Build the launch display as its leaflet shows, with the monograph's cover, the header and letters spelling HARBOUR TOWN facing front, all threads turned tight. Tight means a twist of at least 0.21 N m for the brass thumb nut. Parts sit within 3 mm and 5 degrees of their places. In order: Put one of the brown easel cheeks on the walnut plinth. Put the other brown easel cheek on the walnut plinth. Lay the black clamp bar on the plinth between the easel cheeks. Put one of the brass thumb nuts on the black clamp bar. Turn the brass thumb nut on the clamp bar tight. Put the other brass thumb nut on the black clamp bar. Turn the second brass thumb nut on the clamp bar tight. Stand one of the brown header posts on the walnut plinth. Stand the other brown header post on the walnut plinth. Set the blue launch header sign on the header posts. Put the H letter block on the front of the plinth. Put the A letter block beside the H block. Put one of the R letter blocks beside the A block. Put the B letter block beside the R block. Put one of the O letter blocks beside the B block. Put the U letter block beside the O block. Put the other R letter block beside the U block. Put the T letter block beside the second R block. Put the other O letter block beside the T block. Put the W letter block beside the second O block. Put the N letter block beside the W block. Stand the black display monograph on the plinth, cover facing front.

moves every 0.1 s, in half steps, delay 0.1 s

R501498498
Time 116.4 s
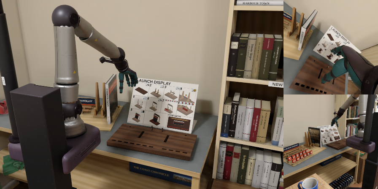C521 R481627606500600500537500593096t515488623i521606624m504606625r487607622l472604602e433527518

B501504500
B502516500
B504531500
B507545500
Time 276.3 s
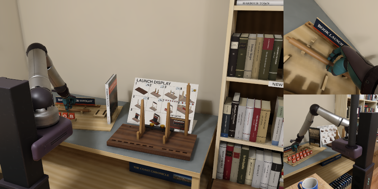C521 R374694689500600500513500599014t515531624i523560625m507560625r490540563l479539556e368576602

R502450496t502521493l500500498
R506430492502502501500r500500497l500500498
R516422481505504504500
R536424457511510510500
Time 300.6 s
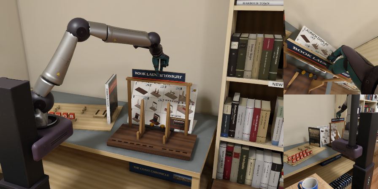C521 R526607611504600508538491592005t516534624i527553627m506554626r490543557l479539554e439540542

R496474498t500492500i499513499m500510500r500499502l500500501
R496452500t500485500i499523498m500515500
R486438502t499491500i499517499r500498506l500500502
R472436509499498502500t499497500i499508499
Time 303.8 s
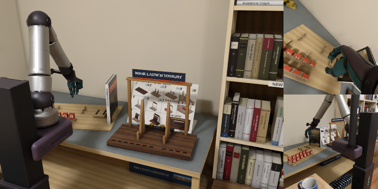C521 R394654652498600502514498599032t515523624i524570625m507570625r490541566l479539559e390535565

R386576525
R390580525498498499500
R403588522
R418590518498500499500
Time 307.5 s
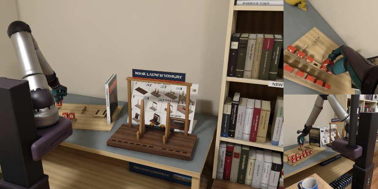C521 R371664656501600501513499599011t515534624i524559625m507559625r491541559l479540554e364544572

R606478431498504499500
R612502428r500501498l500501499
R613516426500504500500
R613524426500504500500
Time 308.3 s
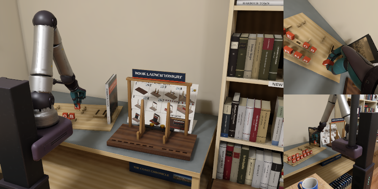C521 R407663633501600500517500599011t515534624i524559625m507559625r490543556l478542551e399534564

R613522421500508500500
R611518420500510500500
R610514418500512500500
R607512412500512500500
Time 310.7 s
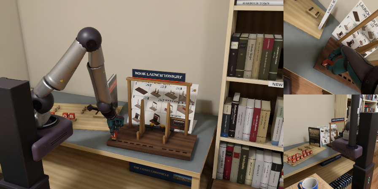C521 R464683584500600500532500595011t516534624i524559625m507559625r490543556l478542551e451548529

hold
hold
R498502499
R496506500504502497500
R496510498
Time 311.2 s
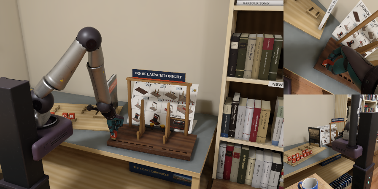C521 R464683584500600500532500595011t516534624i524559625m507559625r490543556l478542551e451548530

R496512498504502497500
R498512499
R498514499
R500514500
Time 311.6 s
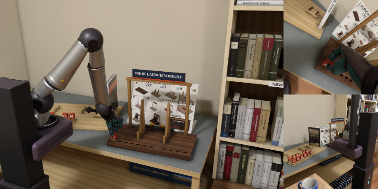C521 R464685584502600501533498594011t516534624i524559625m507559625r490543556l478542551e453549532

R500514500
R498514499
R498510499
hold
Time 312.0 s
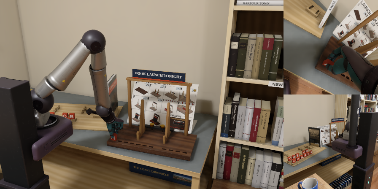C521 R464688584502600501533498594011t516534624i524559625m507559625r490543556l478542551e455552534

hold
R498500499t501517494i499491497m499492497
Rt500508498i500496499m499496499
R498498499t500499500i500501500m500501500
R498494499t500497500i499503500m500502500
R499478497t500496500i499505500m501505500
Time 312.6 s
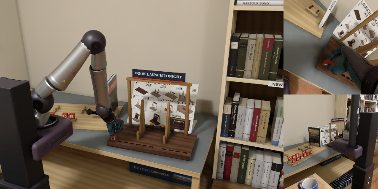C521 R464688584502600501533498594013t515532624i524560626m507561625r490543556l478542551e455552534

R496458500t500491500i500510500m500510500r500499502l500499501
R484444510r500498506l501497503
R467442526t500495500i500505500m499505500r500499504l501498506
R444450551499498502500r500497504l501499504
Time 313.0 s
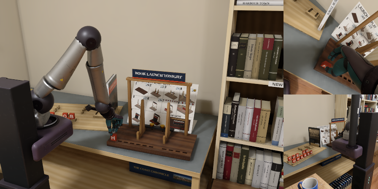C521 R463681585502600502533498594031t515524624i524570626m507570625r490541559l478540553e450547532

R424458570499496502500r500498504l500500502
R408466585499496502500l500500502
R402472588497496501500
R397476590499496502500r500500502
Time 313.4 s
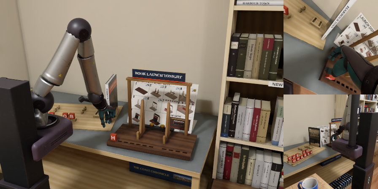C521 R450674597501600501531499595032t515523624i523570626m506570625r490539564l478540557e440540540

R394480587499494502500r500501501l500500502
R390482582499494502500r500501501
R386484576499494502500r500501501
R382488570499494502500
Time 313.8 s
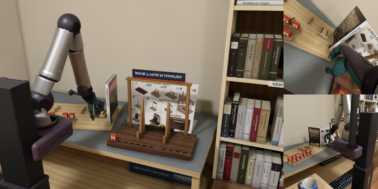C521 R433671612500600500528500596032t515523624i523570626m506570625r490540565l478540559e426537554

R377492563499492502500l501499501
R373496557500492500500
R369496550500492500500
R367500545500492500500
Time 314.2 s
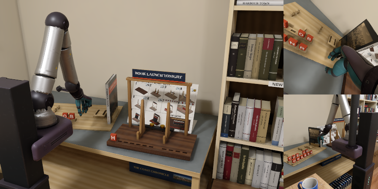C521 R412670623499600499524501597032t515523624i523570626m506570625r490540566l479539560e410536564

R367504541500492500500
R369506541502492501500
R369508541502492501500
R369510541502492501500
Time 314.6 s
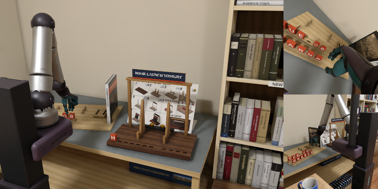C521 R390671630499600499520501598032t515523624i523570626m506570625r490540566l479539560e392537570

R369514541501492498500
R369516541501494498500e386534512
R374520541501494498500e384540506
R387526537502494501500e396544508
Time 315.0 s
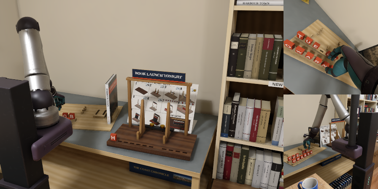C521 R368674638500600499516501599032t515523624i523570626m506570625r490540566l479539560e373541573

R406534530e411546510
R436540518502496501500e445542522
R464544510e477536533
R488532503e497524530
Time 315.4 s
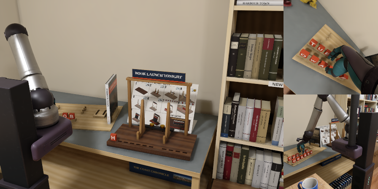C521 R352680643500600500513500599032t515523624i523570626m506570625r490540566l479539560e358549575

Re503512517
hold
hold
hold
hold
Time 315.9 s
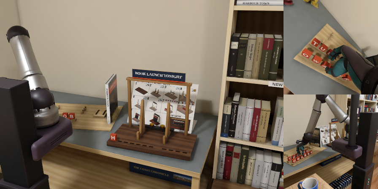C521 R351683644500600500513500599032t515523624i523570626m506570625r490540566l479539560e358552578

hold
hold
R504498495
hold
R504498495
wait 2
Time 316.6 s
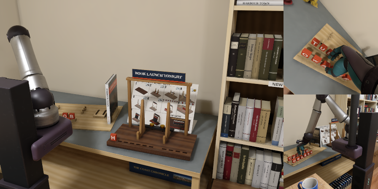C521 R352683643500600500513500599032t515523624i523570626m506570625r490540566l479539560e359551579

R501514498501500498500t500505500i500494500m500495500
R501528498
R501536498501502498500i500494500m500495500
R501532498t500504500i500494500m500495500
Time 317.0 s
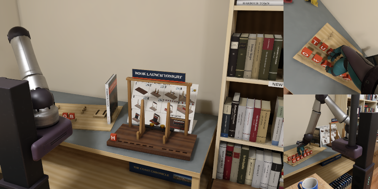C521 R352686643501600500513500599023t515527624i523565626m506566625r490540566l479539560e358553580

Rt500504500i500494500m500495500
R502508496t500504500i500494500m500495500
Rt500504500i500494500m500495500
Rt500499500i500499499m500495500
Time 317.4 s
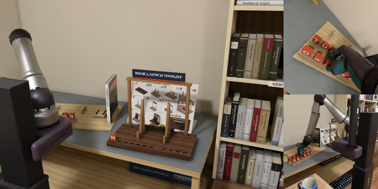C521 R352689643501600500514500599014t515531625i524559626m506560625r490540566l479539560e358556583

Rt500504499i500496499m500498499
R502496496t501512496i499493497m500496497r500500498l500501498
R501478498t502520493i498491497m500494496r500500497l500500497
R504452497t502521493i498490496m500492496l501500497
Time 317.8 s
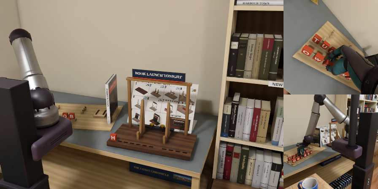C521 R352689643501600500514500599012t515531624i524558626m506559625r490540565l479539559e358556583

R509420495i498489496r500500497l501500497
R522398491r500500497
R544394486l500500498
R568404479500502500500r500500497l500500498
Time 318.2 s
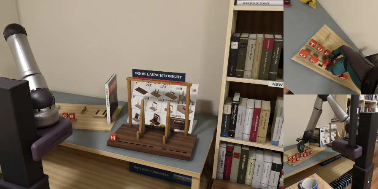C521 R354676643501600500514500599011t515532624i524558626m507559625r490540561l479539555e357549574

R597430473500504500500
R616454467r500501497l500501498
R631474463500506500500
R634486460
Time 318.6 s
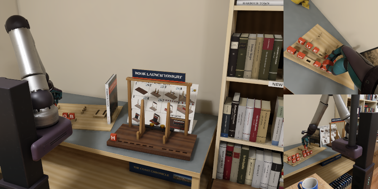C521 R370664639501600500516500599011t515532624i524558626m507559625r491540558l479540553e366539564

R634492460500504500500r499501498l500501498
R633494458500504500500
R632492457500506500500
R633492455500506500500t503519493r500502499l500501500
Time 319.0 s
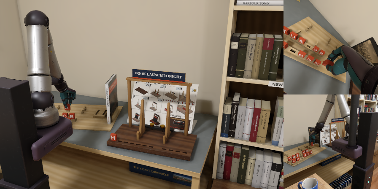C521 R392663632501600500518500598011t515532624i524558626m507559625r490541556l478541551e388534564

R633492453500508500500
R634492451
R632492448500508500500
R631492445500508500500
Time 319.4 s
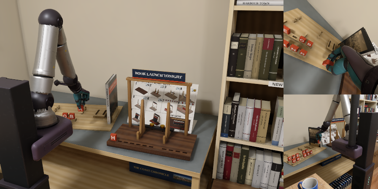C521 R414662625501600500522500598011t516533624i524558626m507559625r490543556l478542551e405532558

R627494439500508500500
R622494435500506500500
R617494427500506500500
R612494423500506500500
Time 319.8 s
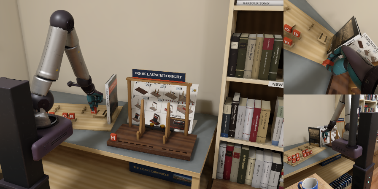C521 R435661615501600500526500597011t516533624i524558626m507559625r490543556l478542551e421533547

R608496414500506500500
R604498408500506500500
R603502401500506500500
R598510398500506500500
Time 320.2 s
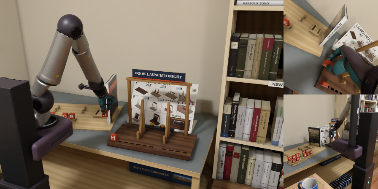C521 R453661601501600499528500596011t516533624i524558626m507559625r490543556l478542551e434536529

R591528404500506500500
R580548412
R562574432500504500500
R544592450
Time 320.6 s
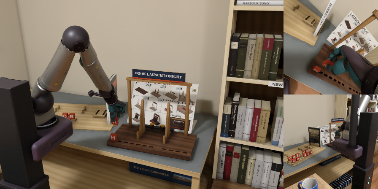C521 R468666586500600500531500595011t516533624i524558626m507559625r490543556l478542551e443544508

R525592472
R511580486
R503554495
hold
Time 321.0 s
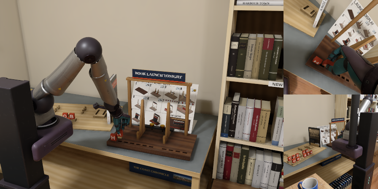C521 R473681581500600500532500595011t516533624i524558626m507559625r490543556l478542551e454555507

hold
hold
hold
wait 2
R496500500
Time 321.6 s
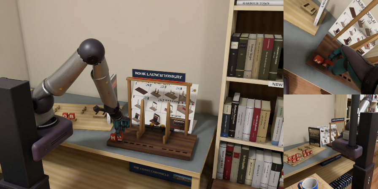C521 R473683581500600500532500595011t516533624i524558626m507559625r490543556l478542551e457556509

R495500502
hold
R497498501
hold
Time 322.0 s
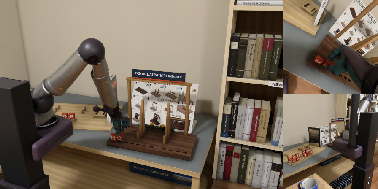C521 R473683581500600500532500595011t516533624i524558626m507559625r490543556l478542551e457556510

Rt504519494
hold
R498500499500502500500
R498500499500508500500
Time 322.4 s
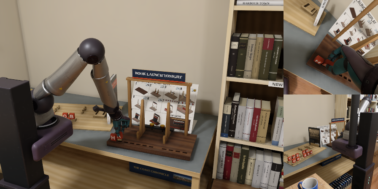C521 R473683581500600500532500595011t516533624i524558626m507559625r490543556l478542551e457556510

R499502502498512499500
R499502502
R499506502
R498508499501502498500
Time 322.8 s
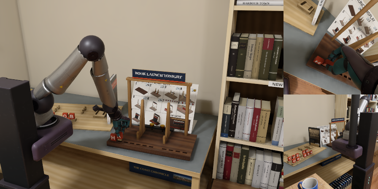C521 R473684582500600499537501593011t516533624i524558626m507559625r490543556l478542551e456554514

R498512499
R498514499
R498514499
R498514499
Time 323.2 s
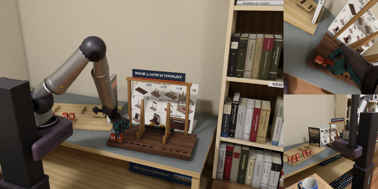C521 R473686582501600499537500593011t516533624i524558626m507559625r490543556l478542551e457555516

R498514499
R498512499
hold
hold
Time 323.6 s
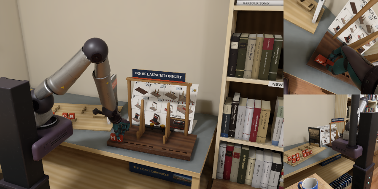C521 R473688581501600499537500593011t516533624i524558626m507559625r490543556l478542551e459557517

hold
R498500499t501511497i498493498m499495498
R498498499t500501500i500499500m500499500
Rt500498500i500502500m500502500
R498494499t500496500i500504500m500504500
R498476499t500492499i501512499m500510499r500499502l500499501
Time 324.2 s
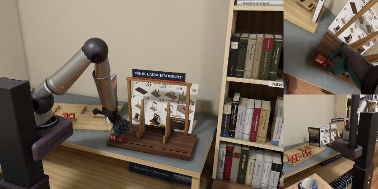C521 R473688581501600499537500593014t516530624i524560626m507560625r490543556l478542551e459557517

R497454501t500490500i500512499m500510500r500498504l501498503
R487436514499498502500t499495500i499508499m500507500r500497505l501498506
R473428529497496501500i499502500r500499506l500499504
R452432554496494503500
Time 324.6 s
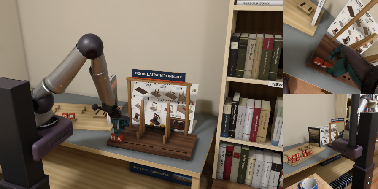C521 R472680583501600499537501593033t515522624i524571625m507570625r490540560l479540555e455553515

R432440576494490504500r500500504l500500502
R413452589493490505500r500500502
R403462591496490505500r500500502
R395472585496490503500l501500501
